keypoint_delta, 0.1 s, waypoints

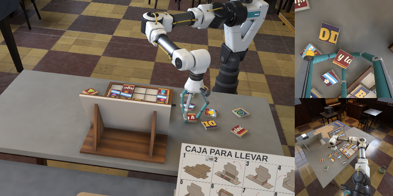R 250 922 1293, -1 100 0, -100 -1 -6, 62, tips 0 -36 199, 33 19 200, -33 19 200. Base. Camera 936, 3 54 84, 100 -6 0

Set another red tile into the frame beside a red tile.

R500504500484501499519501500t500509498i487492497m513493497 B500500500
